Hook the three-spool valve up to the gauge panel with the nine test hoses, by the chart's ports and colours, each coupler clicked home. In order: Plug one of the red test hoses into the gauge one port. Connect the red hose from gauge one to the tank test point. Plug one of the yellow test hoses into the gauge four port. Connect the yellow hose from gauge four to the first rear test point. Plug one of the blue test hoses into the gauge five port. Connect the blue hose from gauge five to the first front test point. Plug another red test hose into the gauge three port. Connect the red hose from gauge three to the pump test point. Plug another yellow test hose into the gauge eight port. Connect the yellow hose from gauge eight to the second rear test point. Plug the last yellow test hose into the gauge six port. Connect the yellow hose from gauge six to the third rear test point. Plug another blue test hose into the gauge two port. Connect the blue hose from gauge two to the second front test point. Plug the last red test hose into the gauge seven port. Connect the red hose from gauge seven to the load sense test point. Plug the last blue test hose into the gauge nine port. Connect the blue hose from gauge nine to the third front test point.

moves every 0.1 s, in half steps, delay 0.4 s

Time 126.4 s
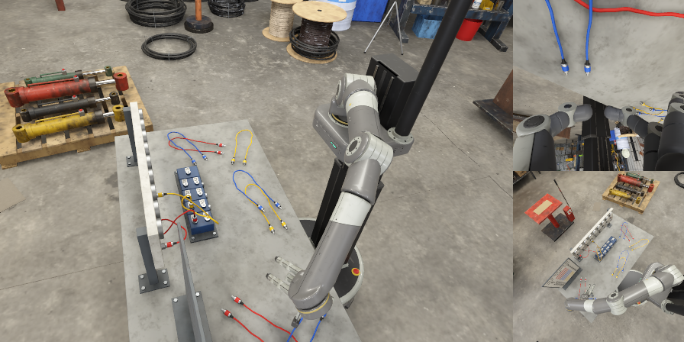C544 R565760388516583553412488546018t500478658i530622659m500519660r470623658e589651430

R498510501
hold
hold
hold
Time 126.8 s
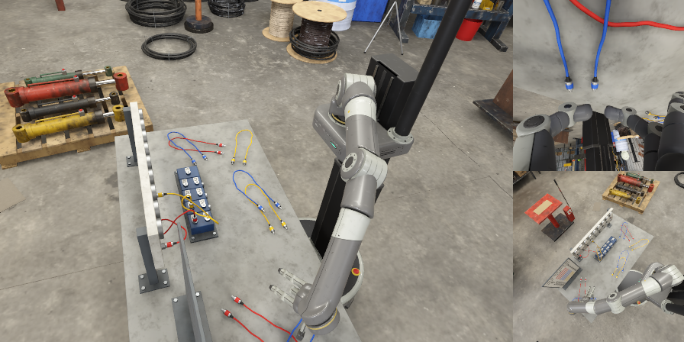C544 R567771386514584553412486545018t500478658i530622659m500519660r470623658e589665429

hold
R498516501
R497534503
R497542503
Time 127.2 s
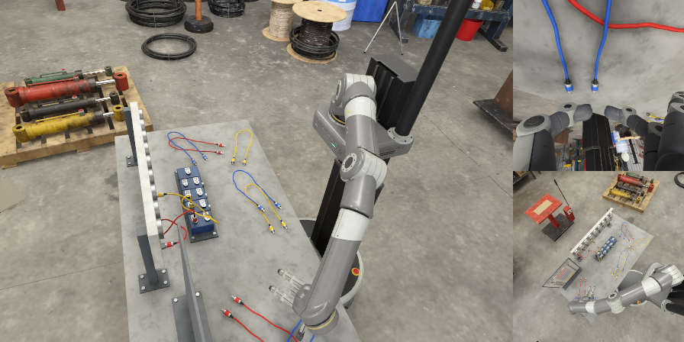C544 R567772386514584552412486546018t500478658i530622659m500519660r470623658e589665429

R499542503
R499544503
R499542503
R498532501
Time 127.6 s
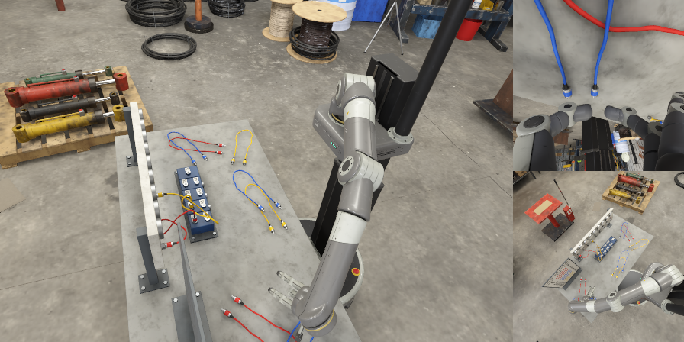C544 R566776386514584553412486546018t500478658i530622659m500519660r470623658e588668430

R500522500
hold
R498506501
Rt500504501i500502498m500495500
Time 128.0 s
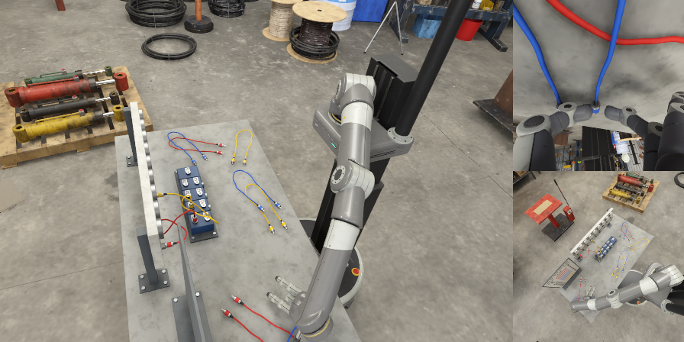C544 R566786386514584553412486546018t500478658i530622659m500519660r470623658e585679432

hold
hold
Rt500503501i500503497m500495500
Rt500501500i500503497m500495498r500501499
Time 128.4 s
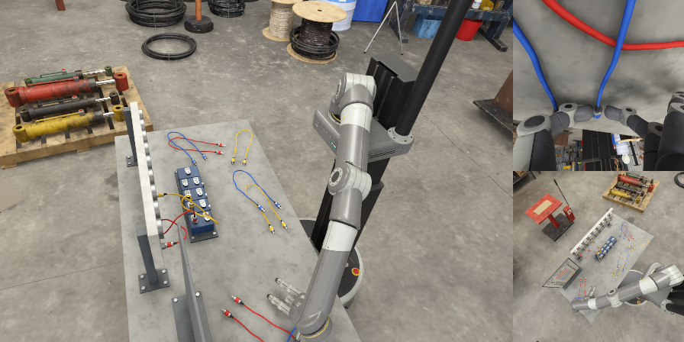C544 R567787386514584552412487546016t500480656i530622659m500519660r470623658e584682433

Rt500507496i500500499m500484491r500498502
Rt500514491i500496503m500475483r500494505
Rt500516489i500494505m500473480r500491507
R497500503t500518489i500494505m500471480r500490507
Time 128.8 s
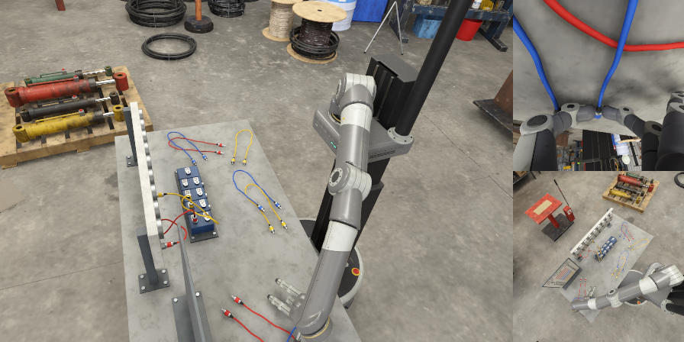C544 R567787386514584552412487546009t500483657i530621660m500515660r470623658e584682433

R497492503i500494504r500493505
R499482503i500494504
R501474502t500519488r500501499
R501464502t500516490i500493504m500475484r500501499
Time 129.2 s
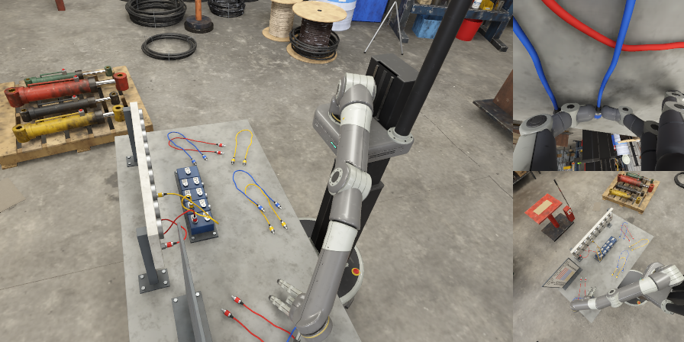C544 R566787386514584552412487546008t500483657i530615665m500514660r470614666e584682433

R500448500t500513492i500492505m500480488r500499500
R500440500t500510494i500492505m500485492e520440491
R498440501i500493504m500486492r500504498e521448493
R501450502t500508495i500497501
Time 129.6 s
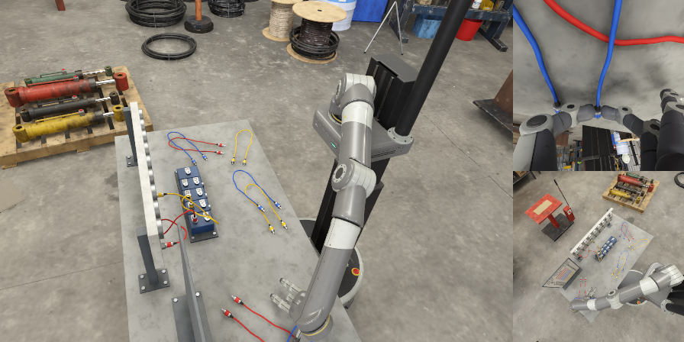C544 R566783386514584552412486546008t500482658i530609669m500514660r470605672e586677431

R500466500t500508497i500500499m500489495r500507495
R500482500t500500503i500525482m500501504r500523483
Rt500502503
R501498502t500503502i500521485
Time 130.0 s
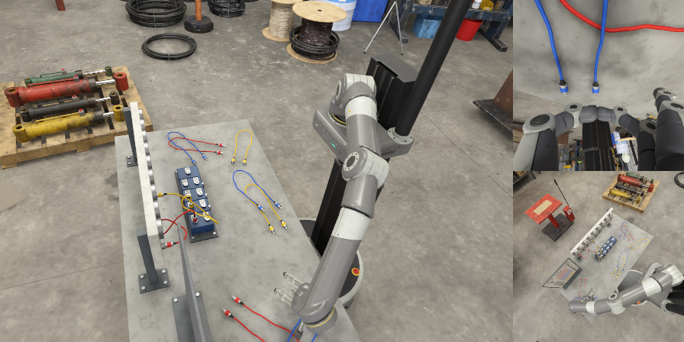C544 R566771386514584552412486546000t500487655i530600675m500506656r470601675e590664429

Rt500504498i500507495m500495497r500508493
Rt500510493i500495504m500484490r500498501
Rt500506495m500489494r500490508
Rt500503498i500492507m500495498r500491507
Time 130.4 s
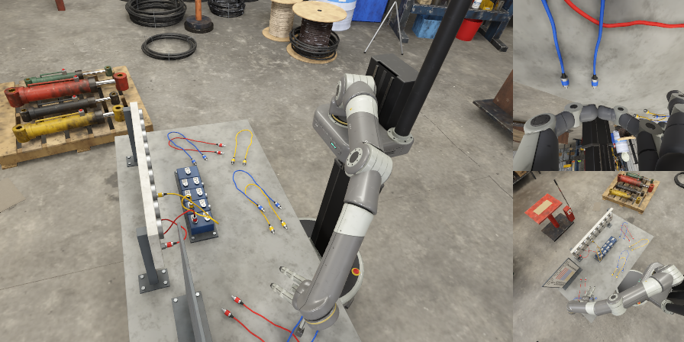C544 R566767386514584552412486546000t500487658i530620661m500507660r470620662e591660429

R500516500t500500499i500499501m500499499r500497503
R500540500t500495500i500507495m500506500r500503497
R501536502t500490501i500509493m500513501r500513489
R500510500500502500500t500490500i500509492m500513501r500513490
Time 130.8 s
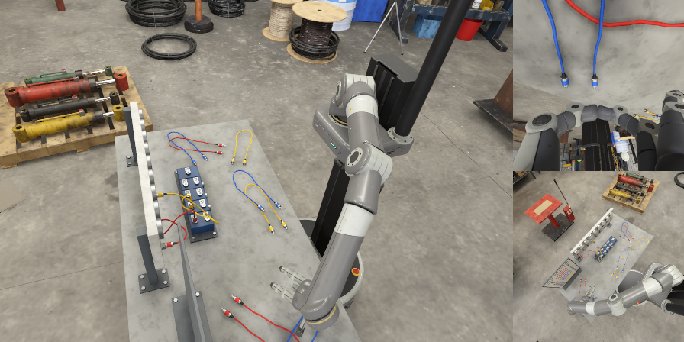C544 R566767386514584552412486546000t500489658i530615666m500506659r470614666e591660429

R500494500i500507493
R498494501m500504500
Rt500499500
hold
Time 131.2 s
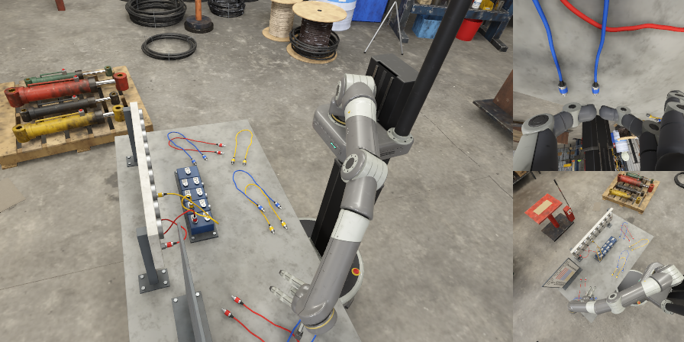C544 R566773386514584553412486546008t500483658i530619662m500514660r470618663e590666429

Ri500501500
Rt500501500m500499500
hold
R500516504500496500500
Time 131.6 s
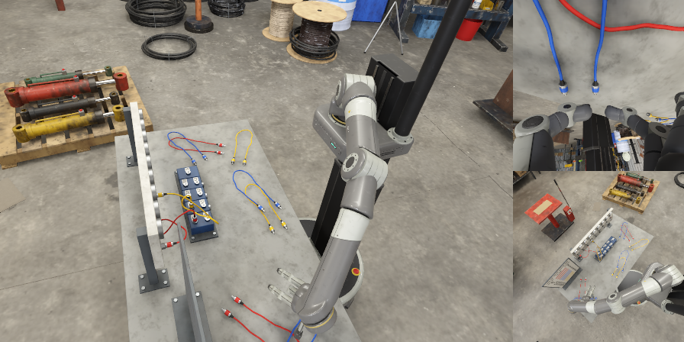C544 R566772386514584552413486546020t500478658i530624657m500520660r470624657e590665429

R499536507500494500500
R500552509500492500500
R499556507500492500500
R500550504
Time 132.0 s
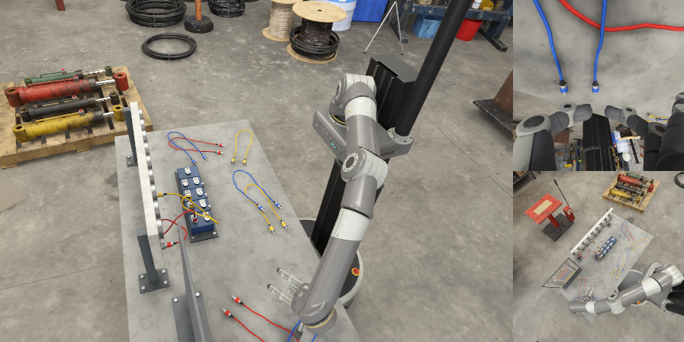C544 R566772386514584552412486546018t500478658i530625656m500520660r470624657e590665429

R501538502
R500522500
hold
hold
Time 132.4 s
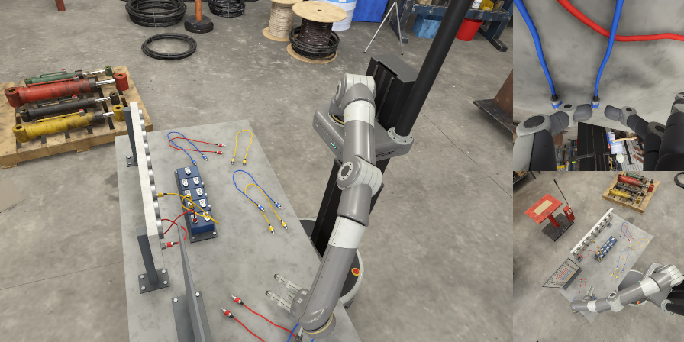C544 R566783388511584554410486541018t500478658i530625657m500519660r470624657e589674430

Rm500498500
Rt500503501m500495500
R498504501
Rm500495500
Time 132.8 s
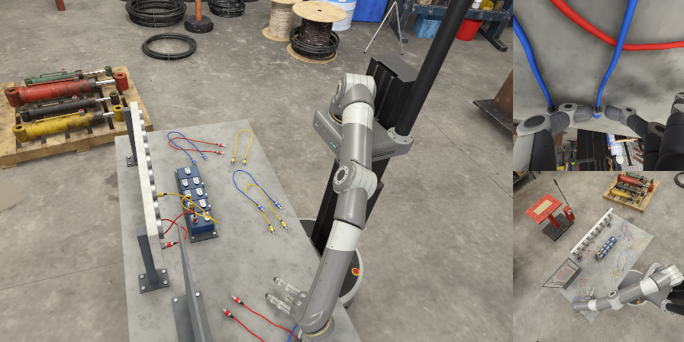C544 R566787388511584553410486541017t500479657i530625657m500519660r470624657e587679431

Rt500503501m500495500
Rt500499501m500498499
Rt500506497i500497502m500487492r500496503
Rt500513492i500494505m500477484r500493506
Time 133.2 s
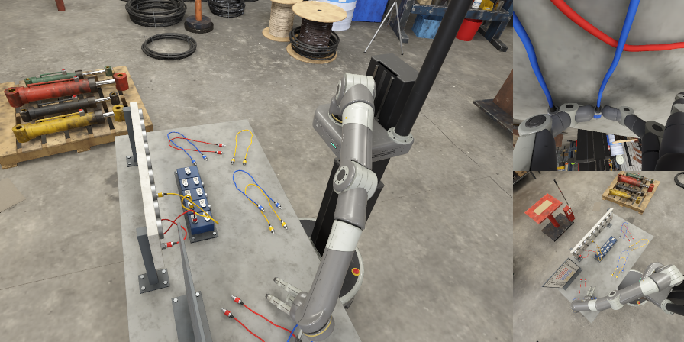C544 R566787388512584553410487541010t500482657i530625657m500515660r470624657e587679431

Rt500517489i500492507m500473480r500492506
R497498503t500517490i500492506m500473481r500492506
R497490503t500518489i500492506m500471480r500492506
R499480503i500492506m500472481r500492505
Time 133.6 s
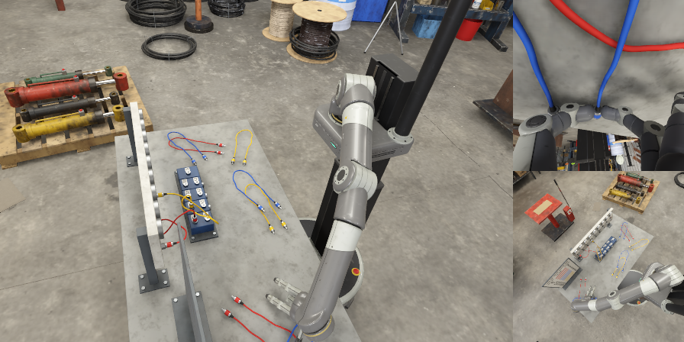C544 R566787388512584553410487541009t500482657i530623659m500514660r470622659e587679431

R500472500500498500500t500515491i500492505m500477486r500492505
R500460500t500512493i500492505m500482489r500492505
R500446500t500509495i500492505m500486493r500492505
R500440500t500510494i500492505m500486492r500492505
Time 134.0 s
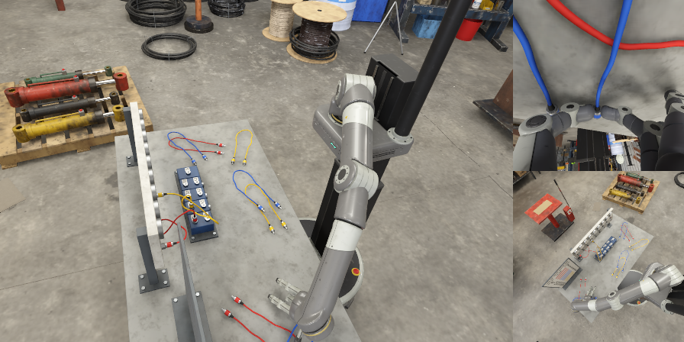C544 R566786388511584553410486541008t500482658i530613666m500513660r470613666e588678431

R501440502t500509495i500492504r500491504
R501454502t500510494i500496502r500492504
R500470500m500484491
R498484501t500509494i500498501m500487492
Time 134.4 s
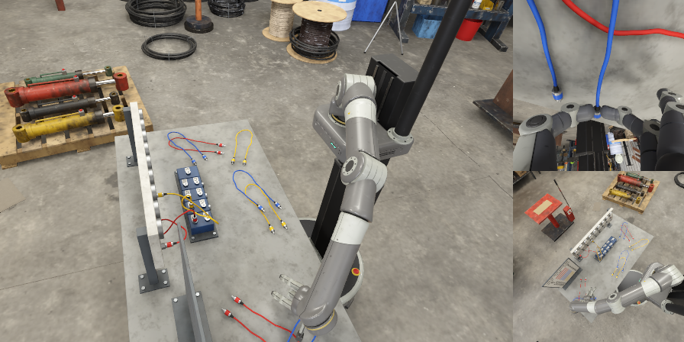C544 R566776388511584553410487541008t500482658i530605672m500513660r470603672e590668429

hold
hold
R498470494
R494436485500496500500
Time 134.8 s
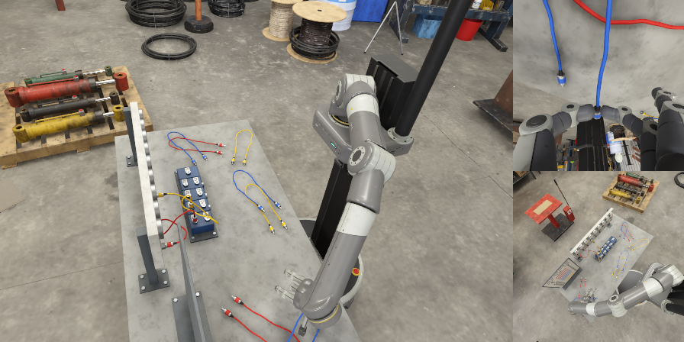C544 R566767388511584553410486540008t500482658i530599675m500513660r470595676e593658429

R486404473502482499500t500510494m500485492
R484388468503468497500t500509495m500487493
R482386460503452497500t500511493m500484490
R482390458505440496500t500513492m500481488
